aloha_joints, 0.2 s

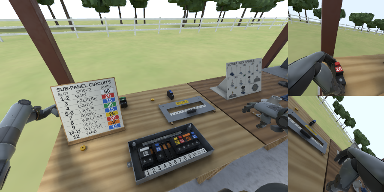R joints -46 42 55 126 58 -57 -7, 301 -658 149, 17 -30 -94, 95 -22 24, 69, tips 17 4 123, 27 89 125, 6 89 125, -13 40 67. L joints 54 36 -12 33 88 -59 -9, 758 318 35, 2 -71 -70, -100 -2 -1, 70, tips 16 -7 124, 28 -94 127, 6 -93 124, -13 -40 62. Torso joints 651. Base. Camera 133 -26 559, 76 -24 -61, -30 -95 0
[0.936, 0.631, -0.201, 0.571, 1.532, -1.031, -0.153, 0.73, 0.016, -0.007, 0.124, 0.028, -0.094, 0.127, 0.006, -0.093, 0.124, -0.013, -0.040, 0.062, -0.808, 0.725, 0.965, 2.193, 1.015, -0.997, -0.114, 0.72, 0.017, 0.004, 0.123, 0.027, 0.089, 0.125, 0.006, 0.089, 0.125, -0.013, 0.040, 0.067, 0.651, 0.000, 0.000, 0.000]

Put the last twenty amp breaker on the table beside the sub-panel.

[0.909, 0.649, -0.203, 0.646, 1.521, -1.037, -0.100, 0.58, 0.019, -0.038, 0.119, 0.027, -0.083, 0.128, 0.006, -0.072, 0.121, -0.013, -0.040, 0.059, -0.808, 0.725, 0.966, 2.193, 1.016, -0.996, -0.115, 0.72, 0.017, 0.004, 0.123, 0.027, 0.089, 0.125, 0.006, 0.089, 0.125, -0.013, 0.040, 0.066, 0.651, 0.000, 0.000, 0.000]
